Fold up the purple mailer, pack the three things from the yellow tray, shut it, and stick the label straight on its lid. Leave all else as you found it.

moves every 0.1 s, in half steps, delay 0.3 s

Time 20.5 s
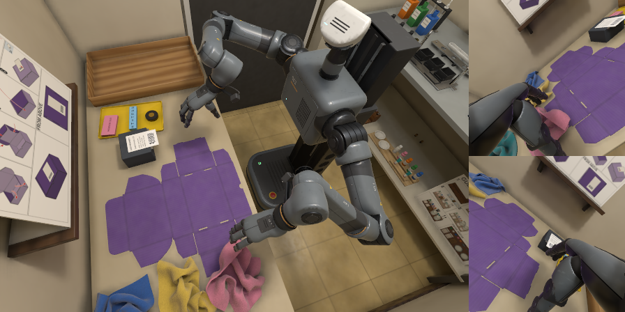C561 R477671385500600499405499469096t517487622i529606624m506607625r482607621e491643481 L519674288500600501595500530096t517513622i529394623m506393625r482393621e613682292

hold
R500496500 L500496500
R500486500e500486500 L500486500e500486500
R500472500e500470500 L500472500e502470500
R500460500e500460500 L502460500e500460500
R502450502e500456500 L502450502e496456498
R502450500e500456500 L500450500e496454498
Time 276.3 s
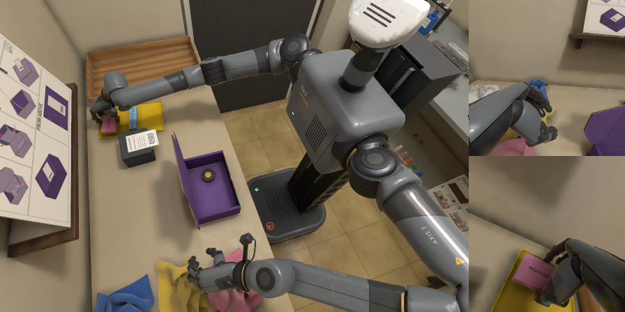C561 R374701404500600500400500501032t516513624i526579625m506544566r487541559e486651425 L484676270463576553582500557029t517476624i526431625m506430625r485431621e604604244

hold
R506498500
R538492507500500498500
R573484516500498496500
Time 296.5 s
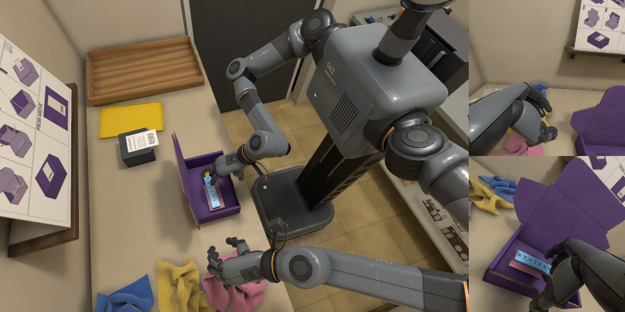C561 R501687333500600500400500490078t517494624i528600625m506577622r486563616e512654425 L498659275463576553582500557029t517476624i526431625m506430625r485431621e617587248

R498500504498500500500t500501501i500498501m500498500r500502498
R491492532486500498500t500507502i499493502m500492500r501492499
R484484567474502499500t500513502i499489501m500488500r501489500
R481480585468502499500t500513501i499489500m500489500r501488500
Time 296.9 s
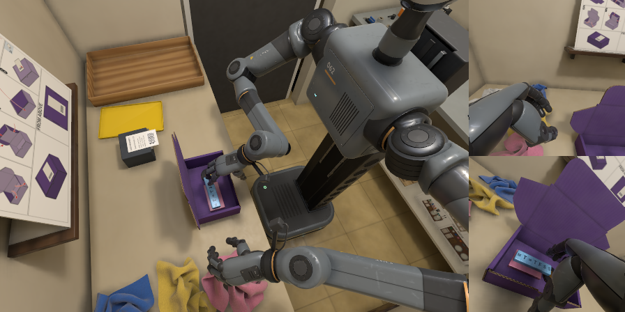C561 R501687333500600500400500490096t517487622i529606624m506606625r482606622e512654425 L498659275463576553582500557029t517476624i526431625m506430625r485431621e617587248

R481480587466502497500i499493499m500488500r501488500e544474639
R479480585466502497500i499492499m500488500r501488500e554458638
R480482579468502499500i499490500m500488500r501488500e564448628
R484486563474502499500t500503498i499489500m500488500r501488500
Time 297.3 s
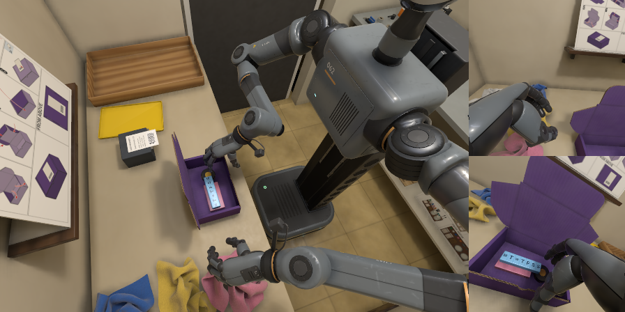C561 R497683347501598480400499491077t517499624i528592625m506593625r483591621e516653444 L498659275463576553582500557029t517476624i526431625m506430625r485431621e618587248

R491488542480500499500t500509500i499488500m500488500r501488500e560484560
R495492530484500498500t500512500i499488500m500494500r500495500e591548527
R497490524486498498500t500512500i499495500m500494500r500496500e640616486
R493492530486500500500t500511500i500495500e676644441
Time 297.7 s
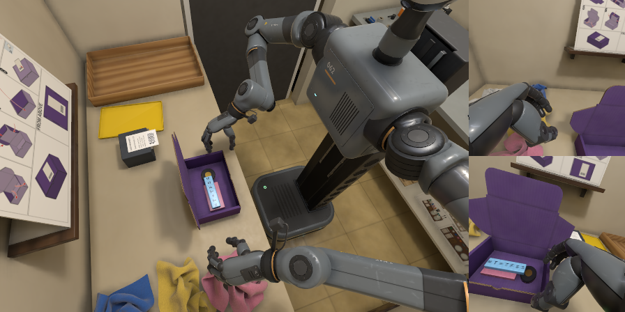C561 R493679362502591459400499493057t517505624i527580625m506577625r485576621e529643472 L498659275463576553582500557029t517476624i526431625m506430625r485431621e617587248

R487496538486504500500t500500499m500499500e675628403
R485496538486504498500t500505499i499494499m500497499e654600367
R485494534486502498500t500504500i500499500m500499500e627572342
R485494532484502498500e589544347
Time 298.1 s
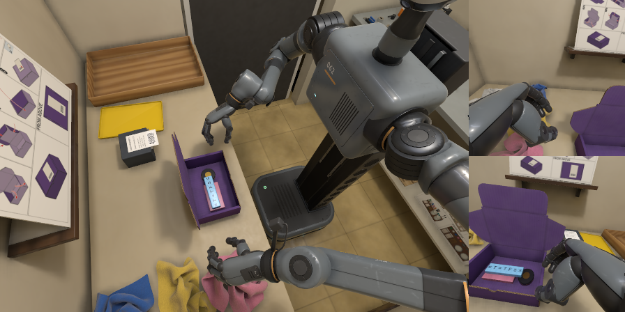C561 R491677368503586449400499492035t517519624i526571625m506570625r485570621e556662470 L498659275463576553582500557029t517476624i526431625m506430625r485431621e617587248

R473494535478502499500t500500501i500501500e536518425
R457490539472502499500t500502500i500501500e490498512 L498498500
R459488533476502499500e479494533 L488494502502500506500
R471492519484502498500 L482496503506500508500
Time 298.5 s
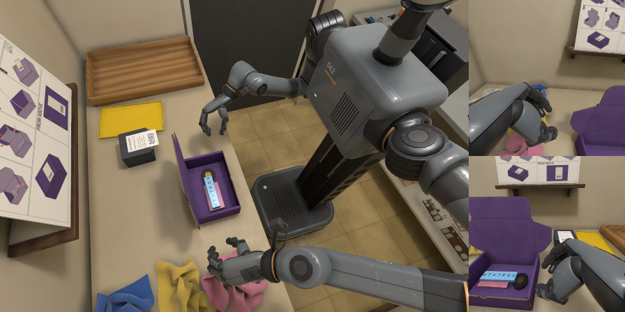C561 R487675376503578438400499495030t517522624i525569625m506569625r485570621e584678439 L498659274463576553582500557029t517476624i526431625m506430625r485431621e617587248

R478496507488502500500 L490512496508502504500
R480494503490500500500 L492522498508504502500
R480494507490500498500 L490522504508506504500e492538490
R478496511490502498500 L486512504510504506500
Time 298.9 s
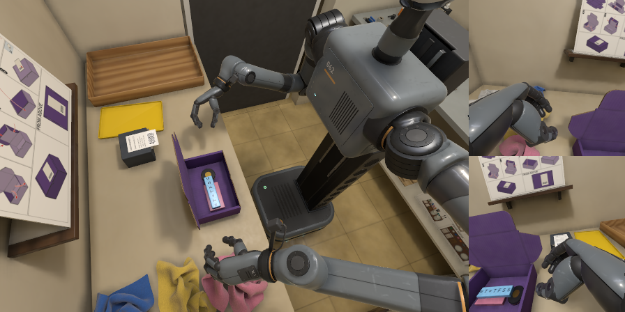C561 R479673382503568426400499495029t517524624i526569625m506569625r485570621e582678442 L496658275461574555582501557029t517476624i526431625m506430625r485431621e616588247

R474496513488502500500 L484512498512502508500
R456492515478502501500 L474518493520502513500
R440490514472502499500 L466528487529502519500
R434490502472502497500 L464530489531502519500
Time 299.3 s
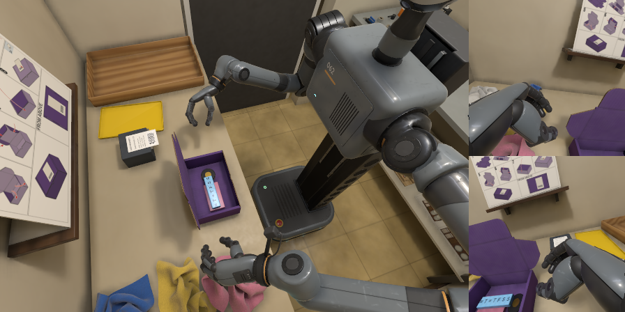C561 R474672384503561421400500496029t517524624i526569625m506569625r485570621e579679442 L493662276461569561584500554029t517476624i526431625m506430625r485431621e614594245

R436492486478502499500 L464526501529502517500e493614518
R443494464e448496498 L465520527518502513500e478578517
R456498449498502500500e452494503 L467516543508500508500
R477500467 L481508531
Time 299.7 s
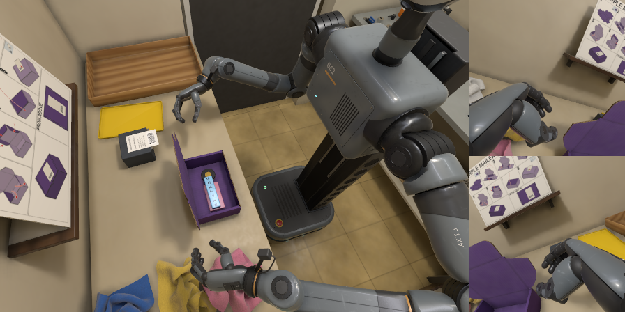C561 R462669384503545411400500496029t517524624i526569625m506569625r485570621e570680440 L486667274454549574585499553029t517476624i526431625m506430625r485431621e615621245

R494500488 L494502510
hold
hold
hold
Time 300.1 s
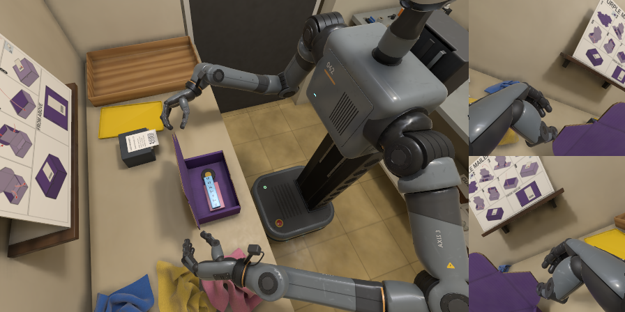C561 R454668376503542409400500497029t517524623i526569625m506569625r485570621e561679439 L480670280452542577585500553029t517476624i526431625m506430625r485431621e611633248

hold
hold
hold
hold
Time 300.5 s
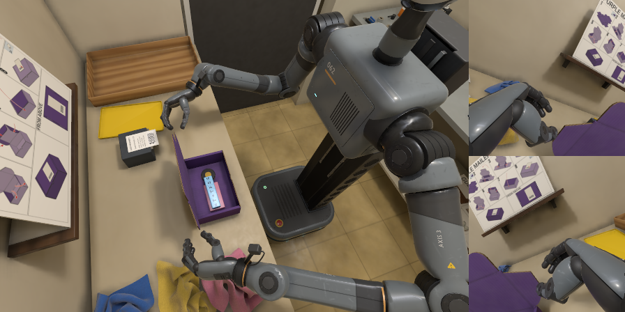C561 R454668376503542409400500497029t517524624i526569625m506569625r485570621e561679439 L481670280452542577585500553029t517476624i526431625m506430625r485431621e611633248

R500500498 L502500504
R500500484 L509500518500496500500
R499500468 L515500534500490500500
R505500460 L509500540500492500500
R509500460e498502496 L497500542500496500500
R509500460e496498510 L487500542
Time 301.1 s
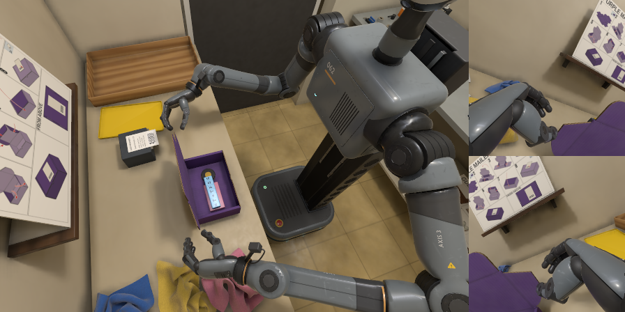C561 R454668375503542410400500497029t517524624i526569625m506569625r485570621e561679438 L481670282451543576584500554029t517476624i526431625m506430625r485431621e612633248

R509500466e498498502 L483500539
R507500480 L489500522
R504500492
L502500500
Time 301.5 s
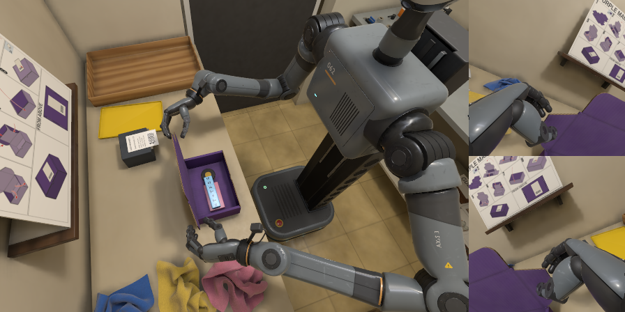C561 R455668366503542409400500497029t517524624i526569625m506569625r485570621e560679437 L481670291448542574582500557029t517476624i526431625m506430625r485431621e611635249

Rt500503500i500497500m500497500r500497500 Lt500497500i500503500m500503500r500504500
Rt500505500i499495500m500494500r500495500 Lt500495500i500505500m500505500r501506500
Ri499495500r500495500 Lt500495500m500505500r501506500
Rt500504500i499494500m500494500r500495500 Lt500495500i500505500m500505500r501506500
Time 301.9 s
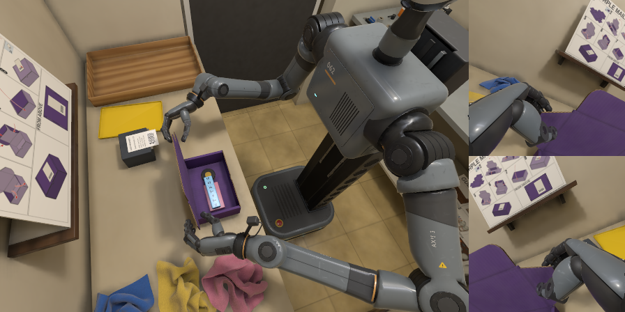C561 R456668363503542409400500497029t517524623i526569625m506569625r485570621e560679436 L480670294448543574582500557028t517476624i526431625m506430625r485431621e609636249

Rt500504500i499494500m500494500r500495500 Lt500495500i500505500m500505500r501506500
Rt500504500i499494500m500494500r500495500 Lt500495500i500505500m500505500r501506500
Rt500504500i499494500m500494500r500495500 Lt500495500i500505500m500506500r501506499
Rt500504500i499494500m500494500r500495500 Lt500495500i500505500m500506500r501506499
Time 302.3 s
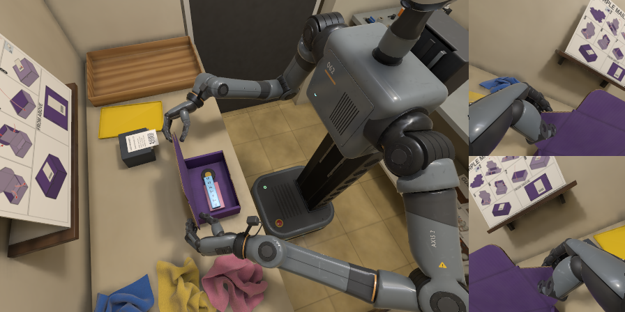C561 R456668363503542409400500497018t517529623i525563625m506563625r486564621e560679436 L480670294448543574582500557018t517470624i525436625m506436625r486438621e609636249

Rt500504500i499494499m500494499r500495500 Lt500495500i499505500m500506500r500505500
Rt500504500r501494500 Lt500499500i499506500m500506500r500500499
Rt500502499m500499499r501492500 Lt500497499i500501499m500501499r500501499
Rt501507498i500497499m500498499r500498499 Lt501491497i500503498m500501498r500502499
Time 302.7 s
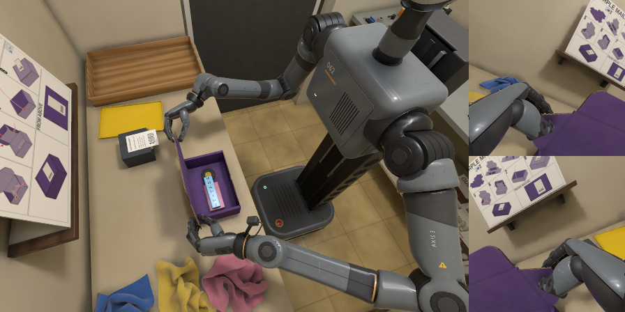C561 R456668363503542409400500497004t517534624i524555625m506554625r487557621e560679436 L480670294448543574582500557004t517464624i524443625m506444625r487445621e609636249

Rt501512496i500494498m500497498r500496498 Lt501486495i500504497m500502498r500501500
Rt501513496m500496498r500495498 Li500505498m500503498
Ri499494498m500495498r500497499 Li500506498m500504498r500502499
Rt501512496r500497499e489490536
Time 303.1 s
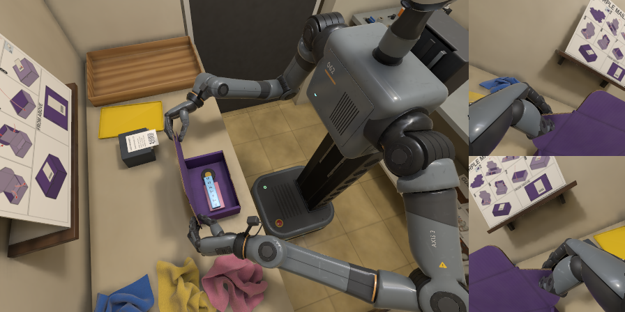C561 R456668363503542409400500497001t517535624i524552624m506553625r487553622e560679436 L480670294448543574582500557000t517463624i524446624m506446625r487445621e609636249

R500500502r500496498e480478571
R500500504e474472577
Rr500497499e474466573
R498500504e472460569
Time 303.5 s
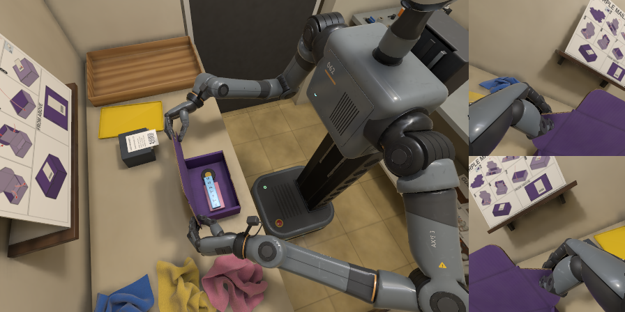C561 R456668363503542409400500497000t517536623i524550624m506552624r487553622e559679439 L480670294448542574582500557000t517461623i524446624m506446624r487445621e609636249

Re472458563
Re472456559
R498500504e472454553
Re471452547
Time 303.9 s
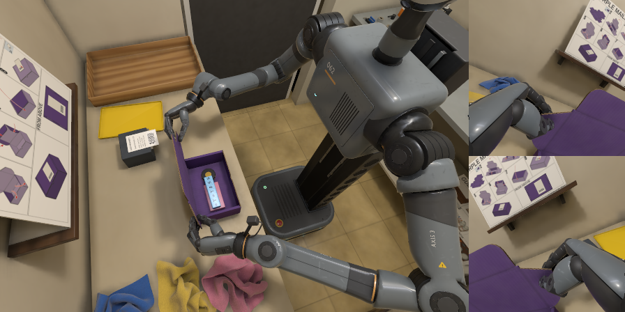C561 R456668363503542409400500497000t517536623i524550624m506551624r487553622e553671455 L480670294448542574582500557000t517461623i524446624m506446624r487445621e609636249

Re473454541
R498498506500502500500e475454537
Re475456531
Re477458525
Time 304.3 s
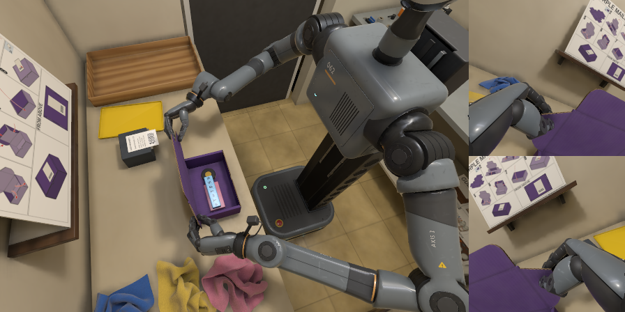C561 R456668363503542409400500496000t517536623i524550624m506551624r487552622e547662466 L480670294448542574582500557000t517461623i524446624m506446624r487445621e609636249

R510500504500506500500e506496508 L508500502500492500500e514512506
R526502503502518500500e551546482 L520502507500484500500e528526515
R540502503502526500500e579574462 L530502513500478500500e537538523
R542504501500530500500e587574449 L533504517500476500500e537542527
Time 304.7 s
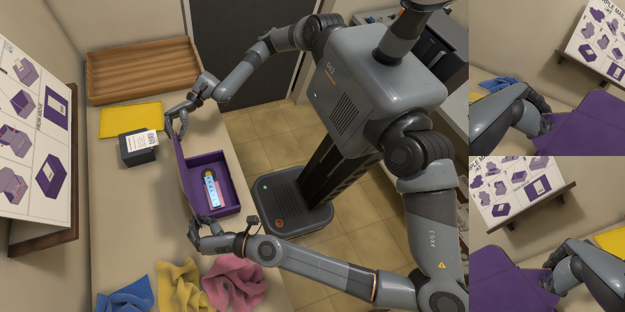C561 R456668363502542409400500497000t517535623i524550624m506551624r487553622e543653473 L480670294448542574582500558000t517462623i524447624m506446624r487445621e610637249

R538504495500530500500e584568439 L527504521500476500500e529544531
R536506487500528500500 L521506525500474498500
R535508481498528498500 L521508531502472498500
R537508479498526498500 L521510533502472500500
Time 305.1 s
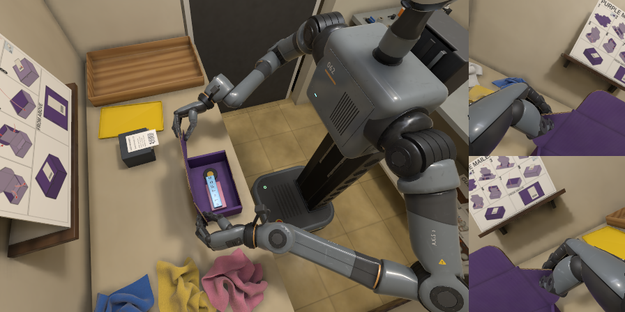C561 R462668364487543410401499514000t517536623i524550624m506552625r487553622e556665467 L485670296438542566573501569000t517461623i524447624m506446624r487445621e616643253

R535510475500526500500i499492496 L517510534500472500500
R529510471500528500500e558526418 L509512534500472500500
R523510469500530498500e540516435 L505512534502472500500
R523510467500528498500e524508447 L505512538502472500500
